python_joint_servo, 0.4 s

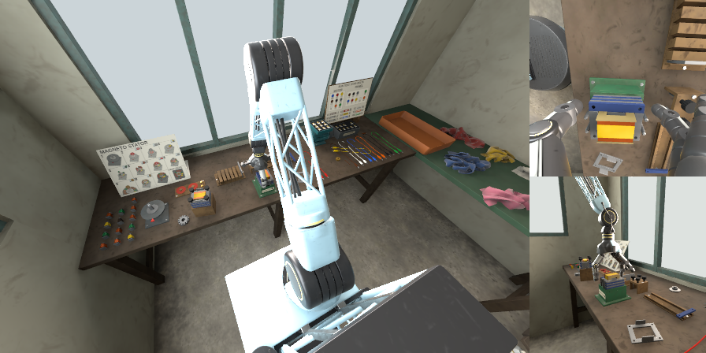R joints 4 39 -6 112 7 29 -11, 659 -91 116, 0 0 -100, 100 -6 0, 119, tips 0 -72 176, 30 125 157, 0 70 178, -30 125 157. Torso joints 557. Camera 11 171 925, 59 -27 -76, -42 -91 0
arm.servo_j([0.070, 0.684, -0.098, 1.962, 0.119, 0.503, -0.192])
arm.gripper.move(0.119)
arm.move_thumb(0.000, -0.072, 0.176)
arm.move_index(0.030, 0.125, 0.157)
arm.move_middle(0.000, 0.070, 0.178)
arm.move_ring(-0.030, 0.125, 0.157)
torso.move(0.557)

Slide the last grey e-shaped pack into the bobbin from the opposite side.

arm.servo_j([0.047, 0.655, -0.109, 1.913, 0.112, 0.582, -0.168])
arm.gripper.move(0.113)
arm.move_thumb(0.000, -0.068, 0.176)
arm.move_middle(0.000, 0.066, 0.178)
arm.move_ring(-0.030, 0.124, 0.157)
